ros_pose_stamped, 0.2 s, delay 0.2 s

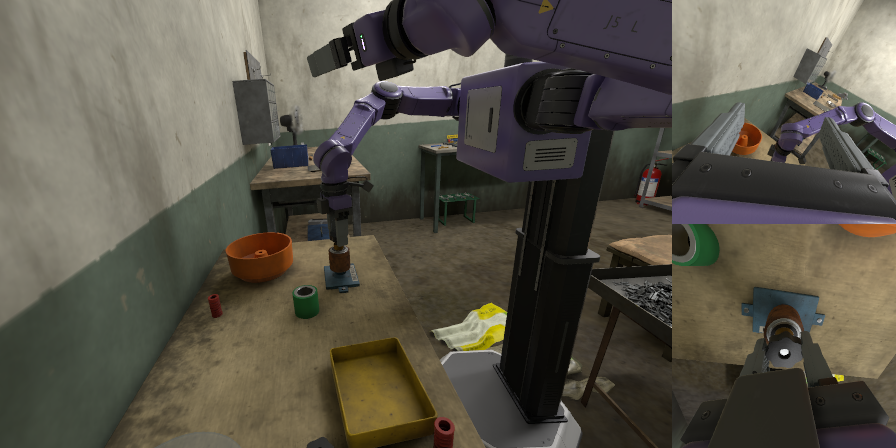R 516 83 920, 0 0 -100, 41 -91 0, 42. L 479 340 1316, 53 -84 -7, -82 -53 23, 94. Camera 494 865 1246, 3 -94 -34, -100 -1 -7
right_pose: {position: {x: 0.5162, y: 0.0831, z: 0.9199}, orientation: {x: -0.978, y: -0.209, z: 0.001, w: 0.001}}
right_gripper: {position: 0.0419}
left_pose: {position: {x: 0.4793, y: 0.3401, z: 1.3165}, orientation: {x: 0.677, y: -0.278, z: 0.555, w: 0.396}}
left_gripper: {position: 0.0940}

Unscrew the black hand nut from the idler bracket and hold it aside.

right_pose: {position: {x: 0.5170, y: 0.0828, z: 0.9237}, orientation: {x: -0.977, y: -0.215, z: 0.001, w: 0.000}}
right_gripper: {position: 0.0319}
left_pose: {position: {x: 0.4786, y: 0.3403, z: 1.3167}, orientation: {x: 0.676, y: -0.279, z: 0.556, w: 0.395}}
